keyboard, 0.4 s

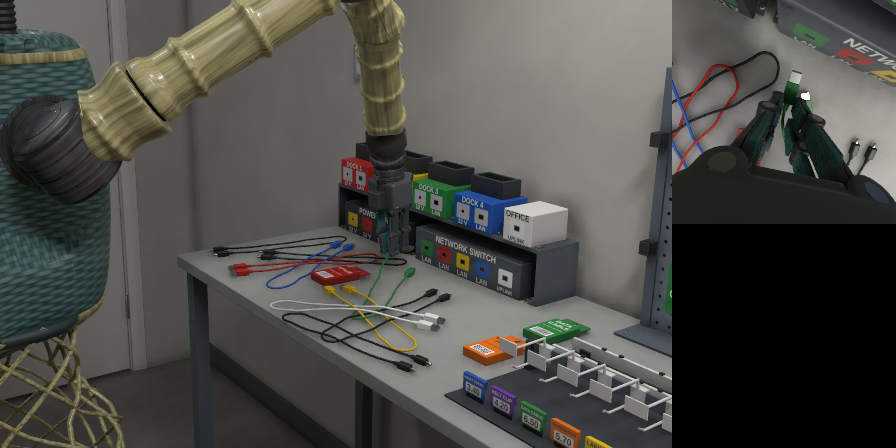R 126 551 1791, 10 99 8, 64 0 -77, 14. Base. Camera 1413, 0 27 96, 100 0 0

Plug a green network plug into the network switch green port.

> d20 f9 w19 e4 x14
